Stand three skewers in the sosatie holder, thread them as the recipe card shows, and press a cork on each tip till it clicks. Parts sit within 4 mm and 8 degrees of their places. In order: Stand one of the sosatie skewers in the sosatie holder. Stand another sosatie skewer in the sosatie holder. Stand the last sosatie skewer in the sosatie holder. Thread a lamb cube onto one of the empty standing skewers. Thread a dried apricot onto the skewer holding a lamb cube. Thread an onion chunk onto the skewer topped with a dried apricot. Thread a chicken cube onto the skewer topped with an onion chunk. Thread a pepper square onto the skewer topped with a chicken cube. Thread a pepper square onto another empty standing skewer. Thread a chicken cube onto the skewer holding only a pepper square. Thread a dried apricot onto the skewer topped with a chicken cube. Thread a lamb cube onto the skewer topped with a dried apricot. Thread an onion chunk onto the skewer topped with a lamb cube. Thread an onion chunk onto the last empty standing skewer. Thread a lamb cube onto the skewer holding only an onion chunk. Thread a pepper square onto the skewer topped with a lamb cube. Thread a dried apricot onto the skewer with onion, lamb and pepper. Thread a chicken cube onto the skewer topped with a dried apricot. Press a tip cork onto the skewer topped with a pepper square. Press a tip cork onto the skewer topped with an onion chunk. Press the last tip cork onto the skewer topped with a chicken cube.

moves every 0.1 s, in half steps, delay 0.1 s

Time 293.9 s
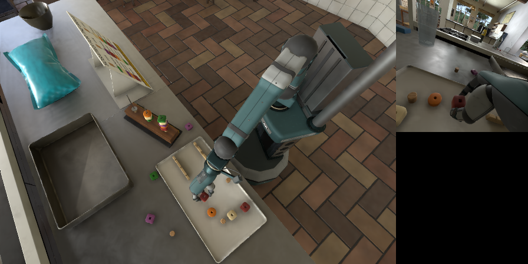C564 R500689276514594469408500460016t515524624i515565625m507544566e572605366

R449452571500516500500
R442454582500518500500m500501498
R439454585500520500500
R439452587500520500500
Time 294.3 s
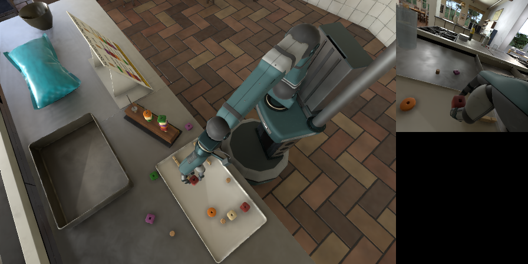C564 R489678293509594467404500473016t515524624i515565625m507545563e574601376

R439452587500520500500
R439452587500520500500
R438454589502520501500
R438454589502520501500
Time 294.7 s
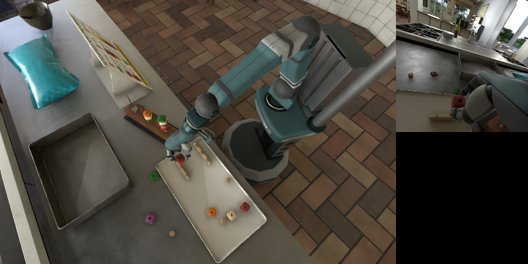C564 R478669308505594466401500485016t515524624i515565625m507545563e575600380

R439454587500520500500
R439454587500520500500
R436456588502520501500
R436460590502518501500
